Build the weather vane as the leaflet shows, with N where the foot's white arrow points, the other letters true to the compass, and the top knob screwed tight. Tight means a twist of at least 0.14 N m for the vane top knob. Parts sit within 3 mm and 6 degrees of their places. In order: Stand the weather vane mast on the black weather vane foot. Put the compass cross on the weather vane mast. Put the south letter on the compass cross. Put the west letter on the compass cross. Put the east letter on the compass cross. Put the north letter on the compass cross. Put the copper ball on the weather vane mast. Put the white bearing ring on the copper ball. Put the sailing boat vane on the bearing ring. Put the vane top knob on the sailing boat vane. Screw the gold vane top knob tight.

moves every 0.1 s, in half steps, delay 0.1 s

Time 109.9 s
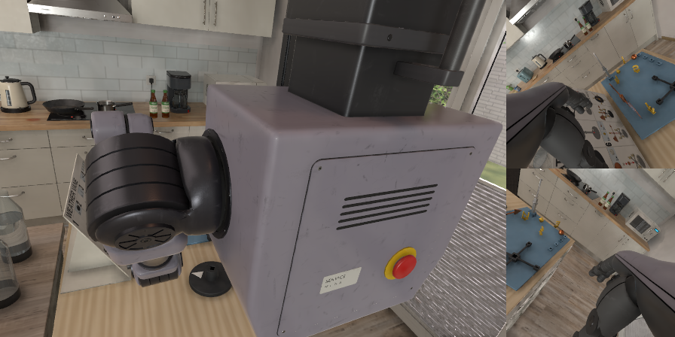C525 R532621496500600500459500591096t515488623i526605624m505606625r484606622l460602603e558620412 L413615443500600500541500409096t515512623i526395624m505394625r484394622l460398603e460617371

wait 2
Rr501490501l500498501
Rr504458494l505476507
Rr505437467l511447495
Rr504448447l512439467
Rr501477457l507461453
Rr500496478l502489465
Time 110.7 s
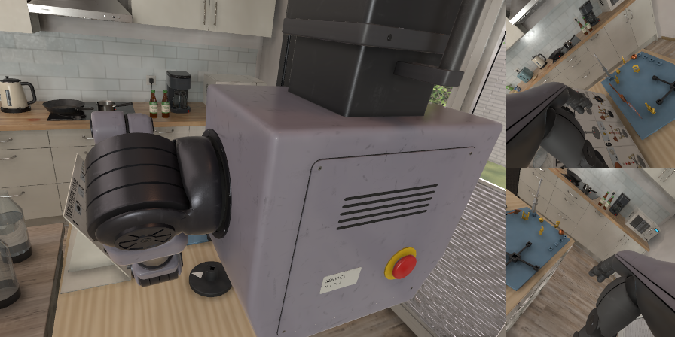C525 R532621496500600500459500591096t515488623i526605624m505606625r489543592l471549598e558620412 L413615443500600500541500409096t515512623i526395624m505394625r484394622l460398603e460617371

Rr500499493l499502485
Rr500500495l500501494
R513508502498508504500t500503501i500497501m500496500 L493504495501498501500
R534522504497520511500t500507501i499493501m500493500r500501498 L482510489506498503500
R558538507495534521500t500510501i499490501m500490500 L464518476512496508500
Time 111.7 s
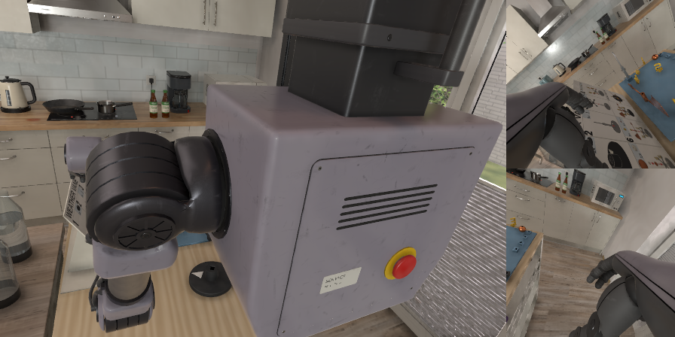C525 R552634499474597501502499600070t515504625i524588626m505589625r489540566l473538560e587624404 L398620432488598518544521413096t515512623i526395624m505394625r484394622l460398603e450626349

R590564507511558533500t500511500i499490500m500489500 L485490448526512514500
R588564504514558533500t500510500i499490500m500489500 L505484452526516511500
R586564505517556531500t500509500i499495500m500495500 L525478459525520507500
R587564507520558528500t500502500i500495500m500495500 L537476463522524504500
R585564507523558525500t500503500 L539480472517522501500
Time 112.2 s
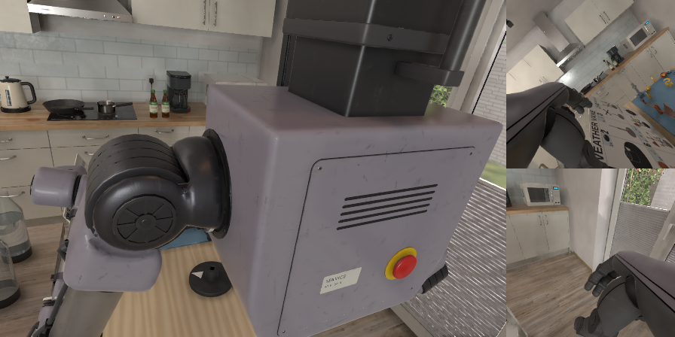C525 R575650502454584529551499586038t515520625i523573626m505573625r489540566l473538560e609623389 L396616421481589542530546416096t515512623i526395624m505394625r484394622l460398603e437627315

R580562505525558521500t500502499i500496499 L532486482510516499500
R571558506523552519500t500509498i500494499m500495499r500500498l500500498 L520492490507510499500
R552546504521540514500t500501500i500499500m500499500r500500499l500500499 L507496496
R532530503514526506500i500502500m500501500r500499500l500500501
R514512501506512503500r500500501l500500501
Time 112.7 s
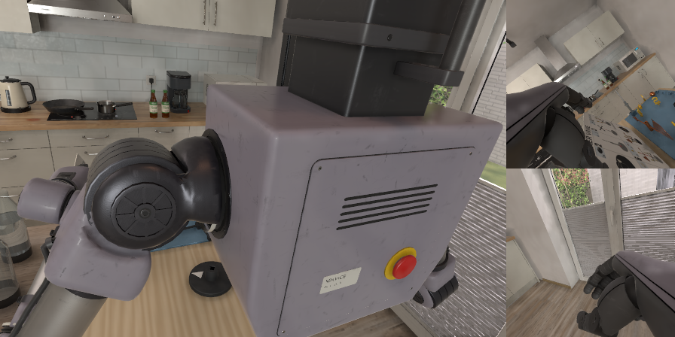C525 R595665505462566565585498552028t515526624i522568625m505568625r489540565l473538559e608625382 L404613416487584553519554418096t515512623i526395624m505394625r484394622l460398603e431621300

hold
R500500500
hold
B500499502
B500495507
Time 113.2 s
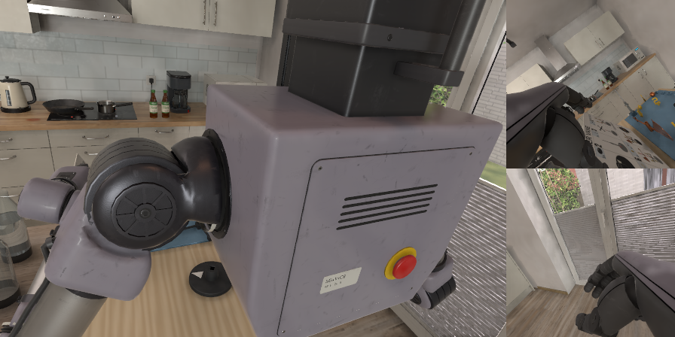C525 R596666505463564567587498550032t515523624i523571625m505571625r489540566l473538560e608625382 L404613416487584553519554418096t515512623i526395624m505394625r484394622l460398603e431621300

B501489514
B502482521
B502477528
B502472535
B503467541
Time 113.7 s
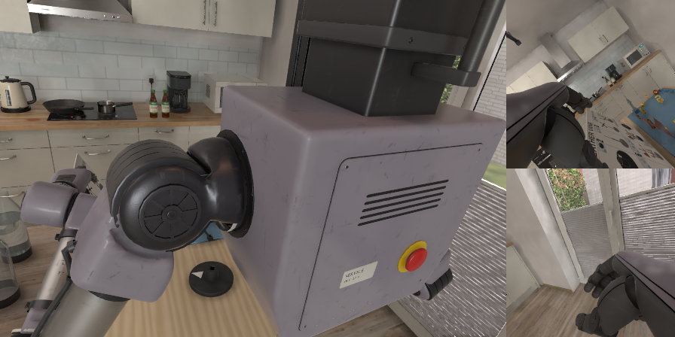C525 R591666514459564564583498556032t515523624i523571625m505571625r489540566l473538560e612625394 L405613412483584552525554420096t515512623i526395624m505394625r484394622l460398603e443621297

B504461547
B505457554
B505453559
B506448565
B507444570
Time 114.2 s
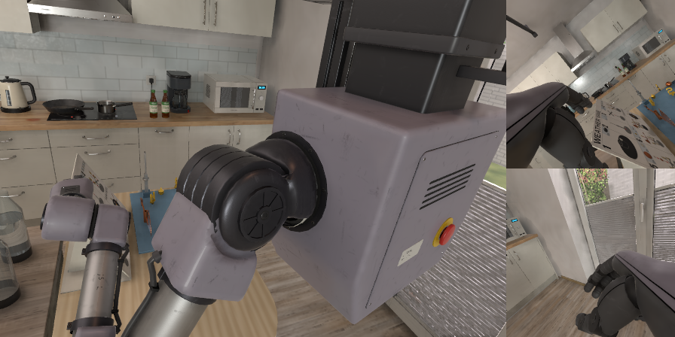C525 R574666535447564555571498570032t515523624i523571625m505571625r489540566l473538560e618625423 L411613399473584547540554426096t515512623i526395624m505394625r484394622l460398603e472621293

B508441573
B508438577
B508437578
B508436581
B509433584
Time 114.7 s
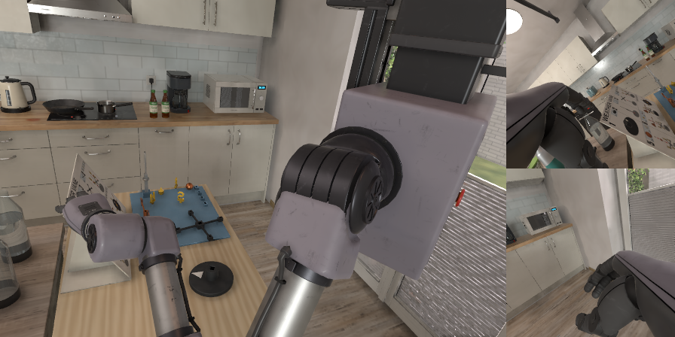C525 R543666559434564539549498587032t515523624i523571625m505571625r489540566l473538560e616625464 L424613384462584538559554440096t515512623i526395624m505394625r484394622l460398603e512621299

B510431586
B510432585
B510431587
B510430588
B509431586
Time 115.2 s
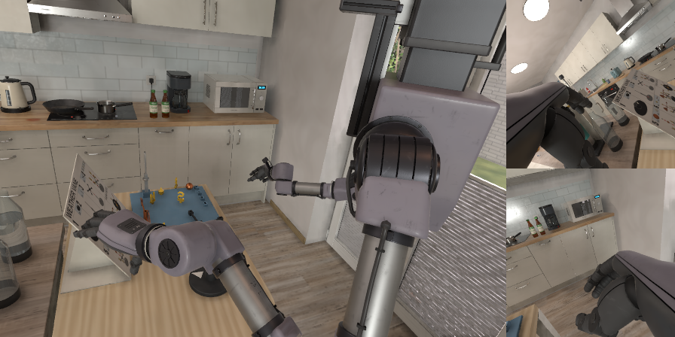C525 R501666575425564516519498598032t515523624i523571625m505571625r489540566l473538560e600625508 L444613371452584524575554461096t515512623i526395624m505394625r484394622l460398603e554621318

B509432585
B509434583
B509436580
B508438577
B507443571
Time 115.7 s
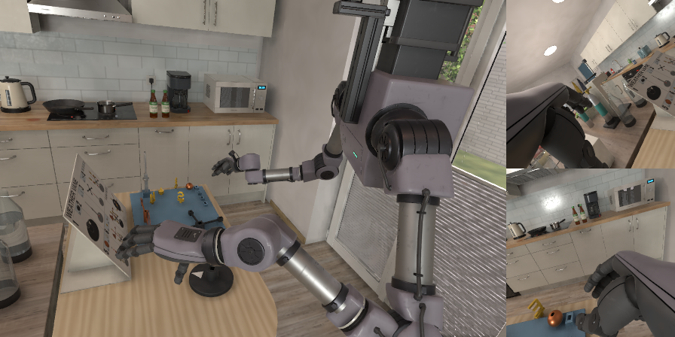C525 R458666578424564493489498599032t515523624i523571625m505571625r489540566l473538560e574625543 L465613366446584509583554486096t515512623i526395624m505394625r484394622l460398603e585621348

B507446568
B506449564
B505453558
B505457554
B504462548
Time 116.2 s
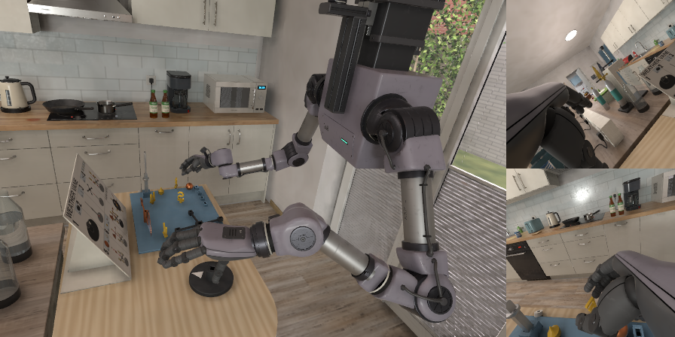C525 R428666572427564476468498595032t515523624i523571625m505571625r489540566l473538560e552625560 L480613366446584497584554504096t515512623i526395624m505394625r484394622l460398603e600621371

B503468541
B502472535
B502478527
B501484520
B501489514
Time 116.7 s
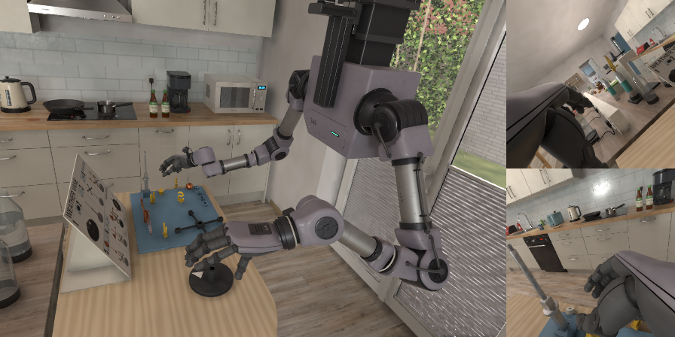C525 R408666563432564466453498588032t515523624i523571625m505571625r489540566l473538560e531625571 L491613368447584488582554517096t515512623i526395624m505394625r484394622l460398603e609621392

B500494507
hold
hold
hold
hold
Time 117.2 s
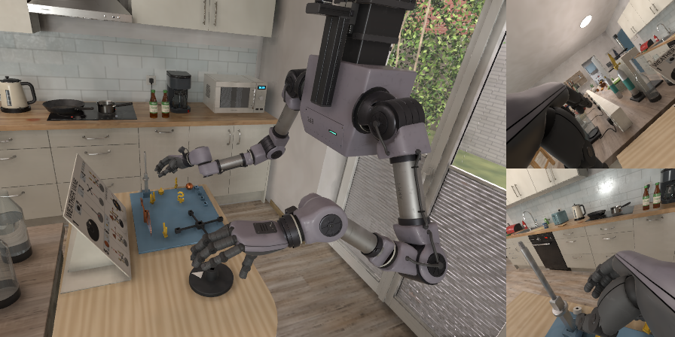C525 R406666562432564464452498588032t515523624i523571625m505571625r489540566l473538560e530625572 L492613368447584487582554518096t515512623i526395624m505394625r484394622l460398603e609621394

R488504490500498500500
R474508478
R467516476
R473522482
R483516491
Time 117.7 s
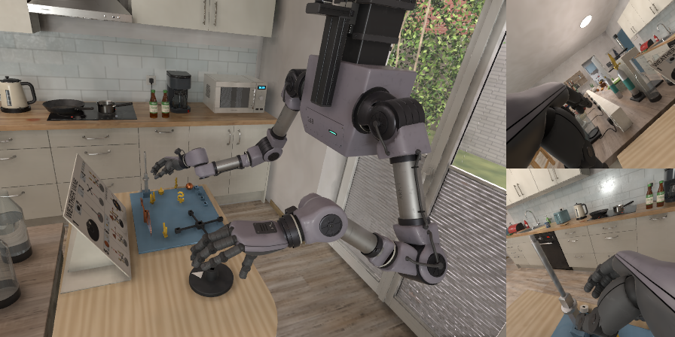C525 R401668558433564463451498587032t515523624i523571625m505571625r489540566l473538560e524627565 L492613368447584487582554518096t515512623i526395624m505394625r484394622l460398603e609621394

R494506497
hold
hold
R489510494
R478520488500498500500
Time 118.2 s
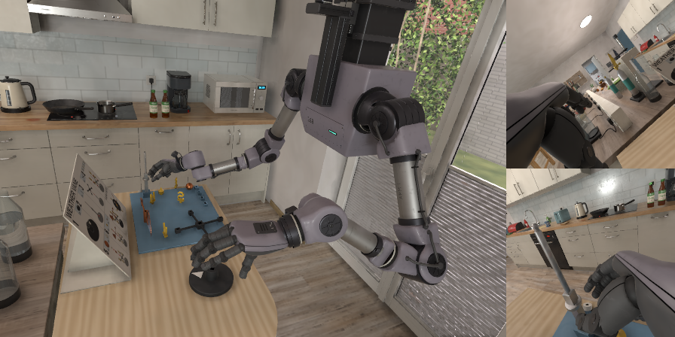C525 R400670557433564464451498587032t515523624i523571625m505571625r489540566l473538560e523627563 L492613368447584487582554518096t515512623i526395624m505394625r484394622l460398603e609621394

R472526485
R475524488t500503500i500499500m500498500
R485516492t500506500i500496500m500495500
hold
R500500500t500505500i500496500m500495500
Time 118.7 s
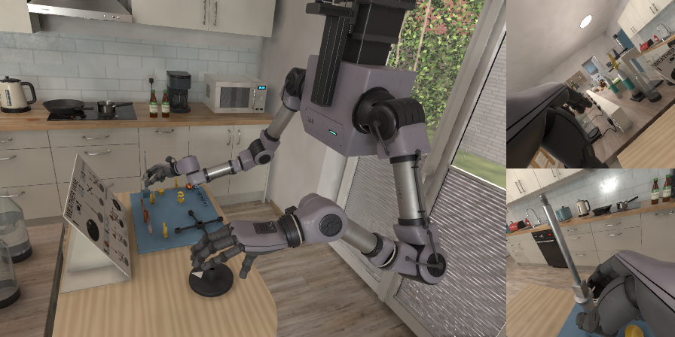C525 R394675554433564463450498587026t515527624i522569625m505567625r489540566l473538560e517627558 L492613368447584487582554518096t515512623i526395624m505394625r484394622l460398603e609621394

Rt500504500i500496500m500495500
Rt500504500i500496500m500495500
Rt500504500i500496500m500495500
Rt500504500i500496500m500495500
Rt500504500i500496500m500495500
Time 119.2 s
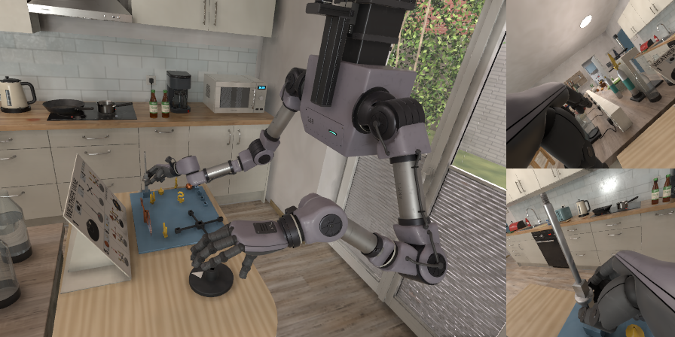C525 R394675554433564463450498587013t515533625i522563625m505560625r489540566l473538560e517627558 L492613368447584487582554518096t515512623i526395624m505394625r484394622l460398603e609621394

Rt499500500i500496500m500500499
Ri500495500m500500499
Rt500508497i500498499m500496498
Rt502520493i500494497m500490496r500500497l500500498
Rt504529488i499490495m500486494
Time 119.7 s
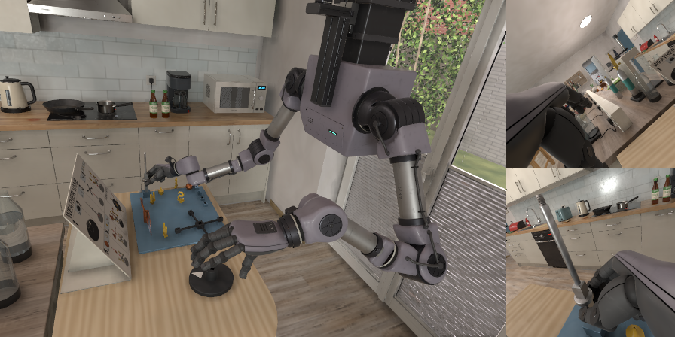C525 R394675554433564463450498587011t515533625i521559626m505559625r489540566l473538560e517627558 L492613368447584487582554518096t515512623i526395624m505394625r484394622l460398603e609621394

R500496500t504529488i499487495m500485493r500500497l500500497
R500476500r500500497
R499452499t504527488l500500498
R502438490500494500500r500500497l500500498
R510434472500484500500r500500497l500500498
